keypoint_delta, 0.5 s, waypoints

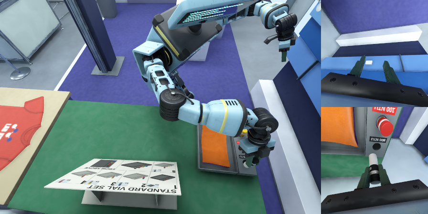R 346 637 142, 11 89 -45, 97 0 24, 24. L 736 611 756, 42 88 -23, 48 0 88, 52. Base. Camera 760, -4 83 55, 100 4 0

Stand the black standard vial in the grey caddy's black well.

R515516519512499502498499501 L500500500 B500500500
